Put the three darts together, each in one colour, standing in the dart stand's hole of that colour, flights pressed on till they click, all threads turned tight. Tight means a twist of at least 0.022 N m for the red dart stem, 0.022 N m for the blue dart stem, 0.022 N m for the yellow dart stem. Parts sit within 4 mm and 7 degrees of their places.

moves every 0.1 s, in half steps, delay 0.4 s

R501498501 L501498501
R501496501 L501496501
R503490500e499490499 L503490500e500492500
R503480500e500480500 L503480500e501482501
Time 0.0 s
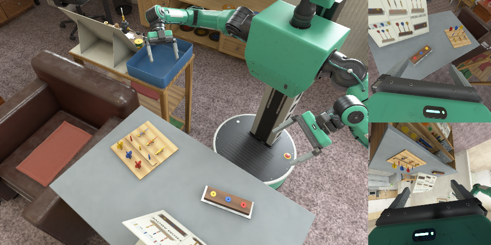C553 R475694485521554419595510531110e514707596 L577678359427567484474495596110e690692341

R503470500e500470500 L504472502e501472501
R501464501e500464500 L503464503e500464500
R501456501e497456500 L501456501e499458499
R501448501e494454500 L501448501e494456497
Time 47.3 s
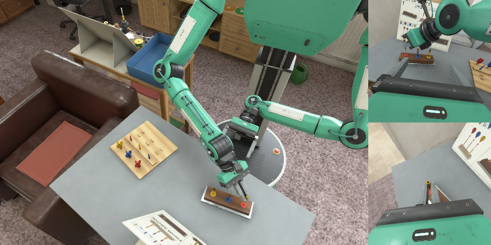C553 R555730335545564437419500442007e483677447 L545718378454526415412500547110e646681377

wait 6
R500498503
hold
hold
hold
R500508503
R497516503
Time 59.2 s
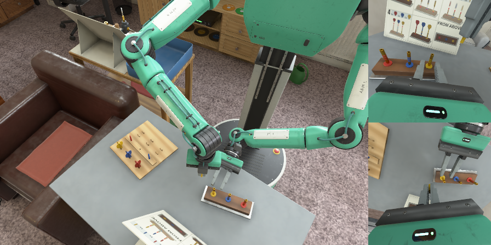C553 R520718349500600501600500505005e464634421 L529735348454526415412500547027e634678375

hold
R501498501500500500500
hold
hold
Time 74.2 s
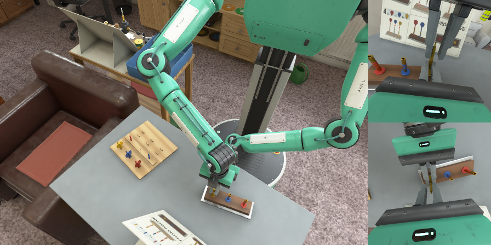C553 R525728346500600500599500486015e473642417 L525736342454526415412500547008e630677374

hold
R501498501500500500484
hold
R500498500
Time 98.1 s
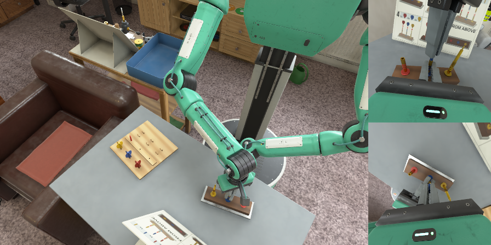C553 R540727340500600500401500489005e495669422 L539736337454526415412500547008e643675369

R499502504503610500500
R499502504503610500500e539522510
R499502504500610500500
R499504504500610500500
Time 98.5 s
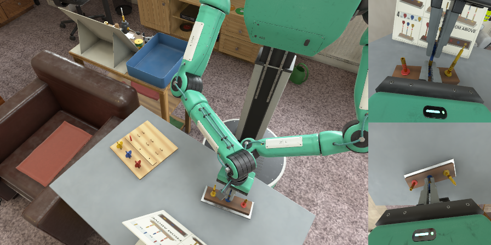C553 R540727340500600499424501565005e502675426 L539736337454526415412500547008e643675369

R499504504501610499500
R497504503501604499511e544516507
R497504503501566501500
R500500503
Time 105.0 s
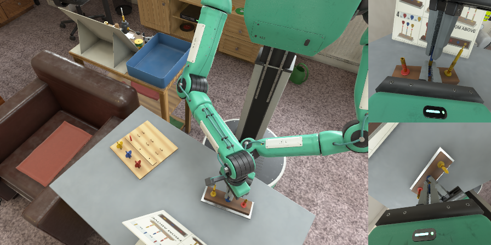C553 R540728340500600500485500599006e508679428 L538736336454526415412500547008e643675369

hold
hold
R503498500499492501500
R503498500499454501500
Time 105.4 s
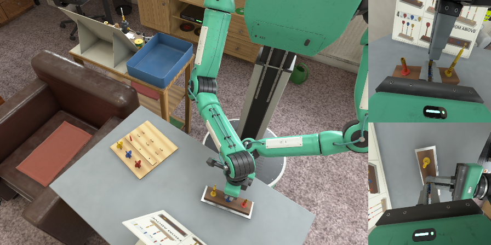C553 R539728341500600500544500590016e516683430 L539736336454526415412500547008e643675369

R501496501500412500500
R500496503500392500500e451474480
R500498503500388500500
R501498501499388501500
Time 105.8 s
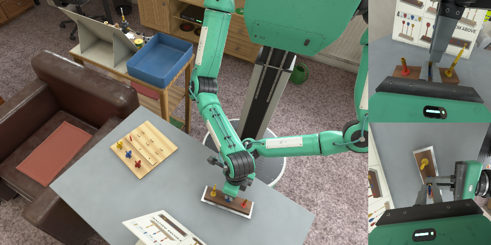C553 R540728341500600500530500595016e515682430 L539736336454526415412500547008e643675369

R501498501500390500500
R501498501500390500500
R501498501500388500500e463466478
R501496501500388500500
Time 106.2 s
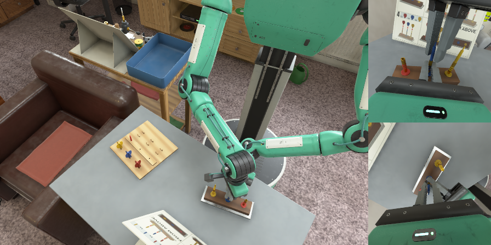C553 R540728341500600500442500581016e505677427 L539736336454526415412500547008e643675369

R499496501499390501500
R500498503499390501500
R501498501500388500500
R501498501501390501500
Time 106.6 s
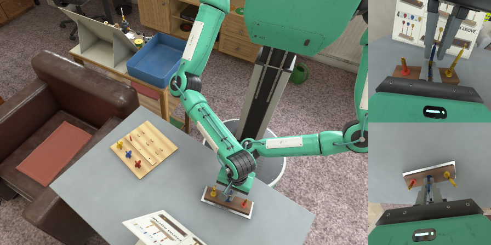C553 R539728341500600500401500511016e497670423 L539736336454526415412500547008e643675369

R501498501499390501500
R501498501500388500500e480466480
R500498503500388500500
R500496500499390501500
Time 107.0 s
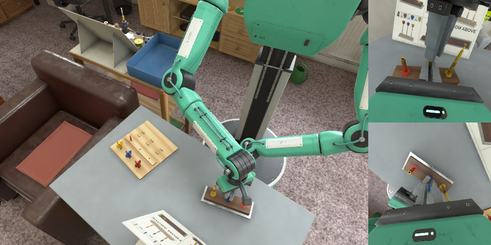C553 R540728341500600500418500442016e492664420 L539736336454526415412500547008e643675369

R503498503499390501500
R503496503500388500500
R501498501500388500500 L501498501
R500498500499390501500
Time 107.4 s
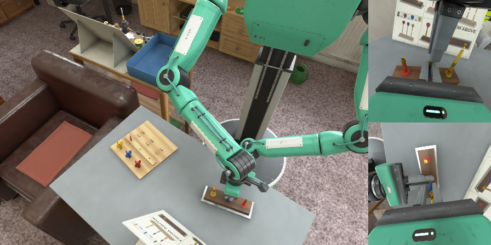C553 R539729341500600500488500401016e488658416 L539736336454526415412500547008e643675369

R500498503499390501500e495470482
R501496501499390501500
R501498501500388500500
R502498504500388500500
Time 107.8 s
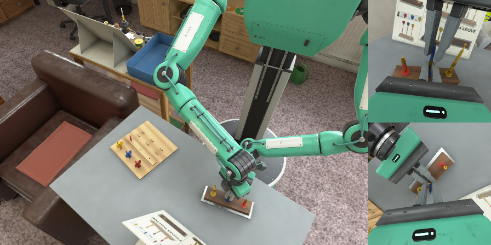C553 R540729341500600500566500425016e486653414 L539736336454526415412500547008e643675369

R501496501499396501484
R500498503499436501500
R501498501500478500500
hold
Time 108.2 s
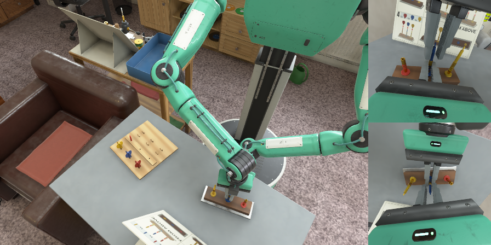C553 R540728341500600500600500499016e484647411 L539736336454526415412500547008e643675369

hold
hold
R501498501500546500500
R501498501500592500500e506516505
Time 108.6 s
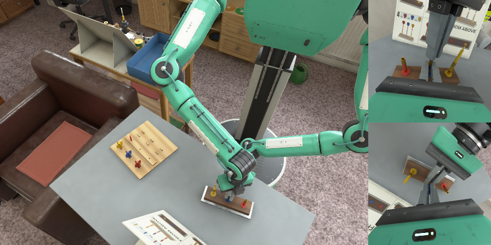C553 R540728341500600500596500527005e484645410 L539736336454526415412500547008e643675369

R499498501501610499500
R499498501501612499500
R499498501500612500500
R499500501500612500500
R497500503500610500500e510522509
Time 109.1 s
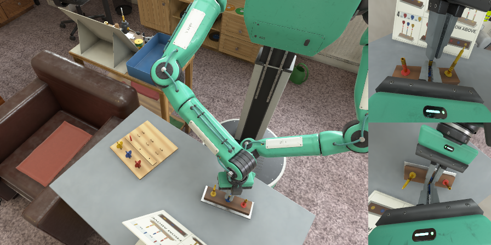C553 R540728341500600500599500484005e485648411 L539736336454526415412500547008e643675369

R497500503500610500500
R497500503501612501500
R497500503503612500500
R497500503501612499500
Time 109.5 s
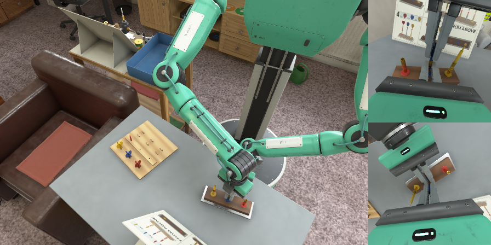C553 R540728341500600500545500411005e486654414 L538736336454526415412500547008e643675369

R496500504501612501500
R498500506501610501500e518522510
R498500506503610500500
R498500506503612500500
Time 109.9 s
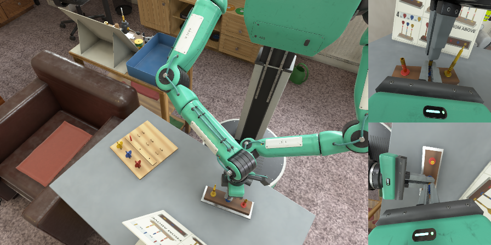C553 R540728340501600499463500407006e489660418 L538736337454526415412500548008e643675369

R498500506503612500500
R498500506503610500500
R499500507501610499500
R500500506501612499500e529526512
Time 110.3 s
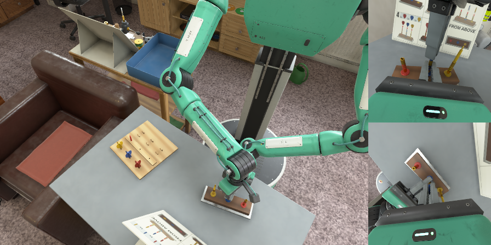C553 R540728340500600499411500455006e493666421 L538736337454525415412500548008e643675369

R500500506503612500500
R500500506503610500500
R500500506501610499500
R500500506501612499500
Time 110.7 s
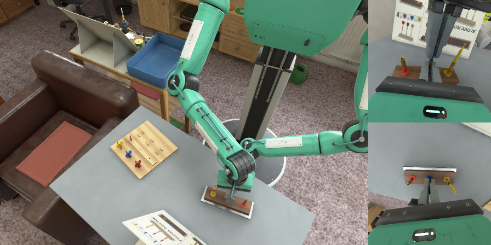C553 R540728340500600499411501546006e499672424 L538736337454525415412500547008e643675369

R502500504503612500500e543522509
R502500504501610501500
R502500504500602500510
R500500503500566500500
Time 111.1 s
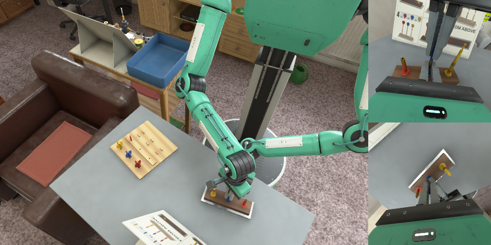C553 R540728340500600500475500597006e508679428 L539736337454526415412500547008e643675369

hold
R501498501
R501498501500492500500
R501498501500456500500
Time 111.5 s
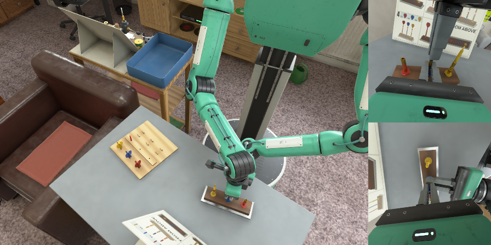C553 R540729341500600500540500592016e516683430 L539736336454526415412500547008e643675369

R501498501500416500500e458480487
R500498503500398500500
R499496501500396500500
R501496501500396500500
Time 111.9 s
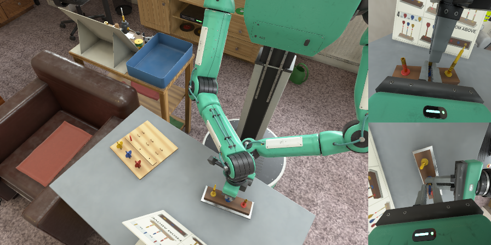C553 R540729341500600500531500595016e515682430 L539736336454526415412500547008e643675369

R501498501500396500500e461470484
R500498503500396500500
R500498503500396500500
R501498501500396500500
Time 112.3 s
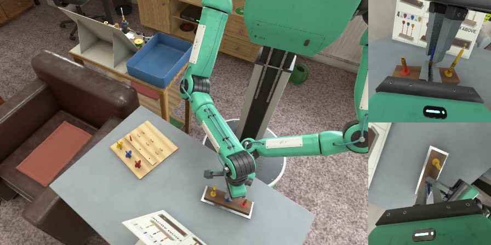C553 R540729341500600500465500594016e506677427 L539736336454526415412500547008e643675369

R501496501500396500500
R501498501500396500500e472468480
R501498501500396500500
R499498501500396500500
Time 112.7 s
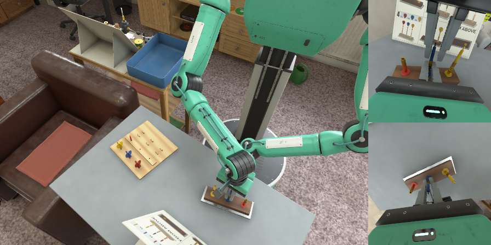C553 R540729341500600500405500532016e498671424 L539736336454526415412500547008e643675369

R501496501500396500500
R503496503499396501500
R503498503499396501500
R500498503500396500500
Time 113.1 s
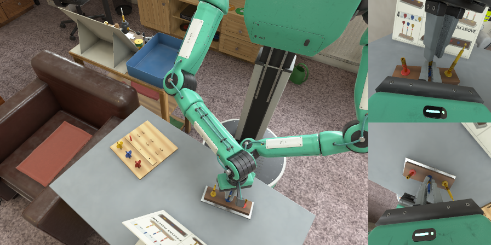C553 R539729341500600500406500465016e492665420 L539736336454526415412500547008e643675369

R499498501500394500500e488468481
R501498501500396500500
R501498501499396501500
R501498501499396501500
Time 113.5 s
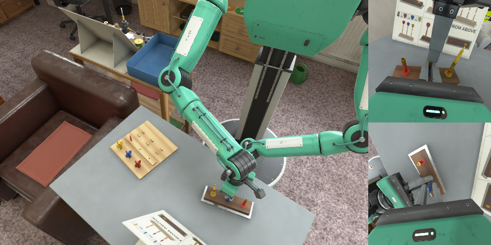C553 R540729341500600500468500405016e489660417 L539736336454526415412500547008e643675369

R501496501500396500500
R501498501500396500500
R500498503499402501484
R500498503499438501500
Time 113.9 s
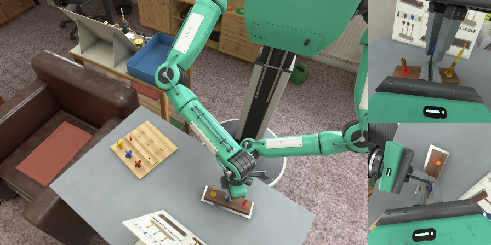C553 R539729341500600500535500406016e486654414 L539736336454526415412500547008e643675369

R501498501500478500500
hold
R499498504500508500500
R499498504500544500500e503504500
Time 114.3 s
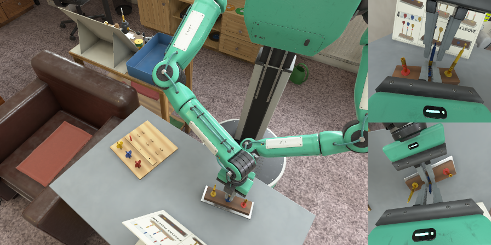C553 R540729341500600500589500453006e485650412 L538736336454526415412500547008e643675369

R500498503500584500500
R499498501501604499500
R497498503501606499500
R497498503501606501500
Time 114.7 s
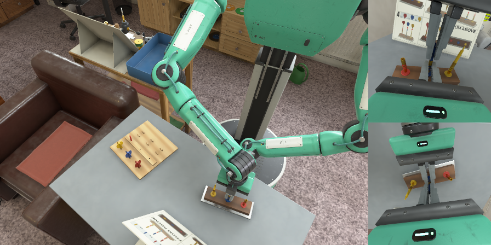C553 R540729341500600500584500446005e485650412 L539736336454526415412500547008e643675369

R499498504501606501500
R499498504501606499500e513522509
R499498504501604499500
R497498503503606500500
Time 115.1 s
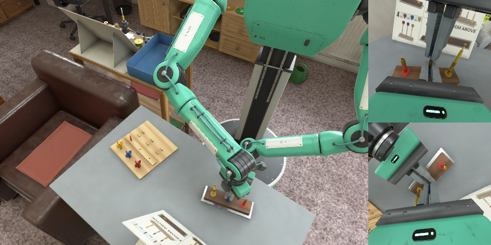C553 R540729340500600499532499405005e487655415 L538736336454526415412500547008e643675369

R499498504503606500500
R499498504503606500500
R499498504501606499500
R499498504501606499500e520524510
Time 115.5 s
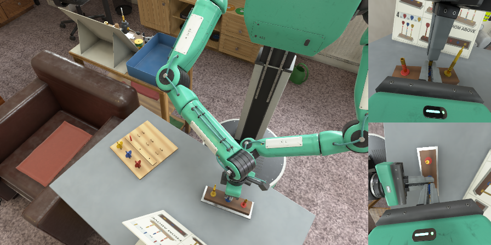C553 R540729340500600500447500415005e490661418 L538736337454526415412500547008e643675369

R499498504503606500500
R499498504503606500500
R499498504503606500500
R499498504503606500500
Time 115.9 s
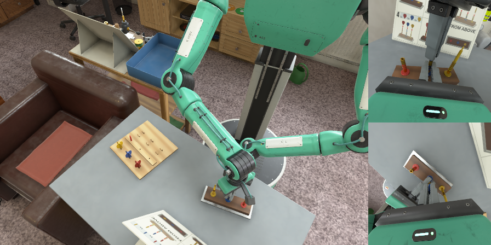C553 R540729340501600499405500468005e494667421 L538736337454526415412500547008e643675369

R499498504501604499500
R499498504500606500500e530522511
R499498504500606500500
R500498503501606499500
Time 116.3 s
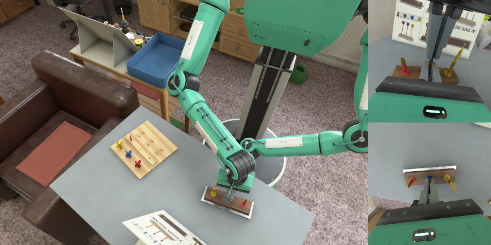C553 R540729340500600500411500545005e500673424 L538736337454526415412500547008e643675369

R499498504501606499500
R499498504501606501500
R500498503501598501500e540516506
R500498503500562500500
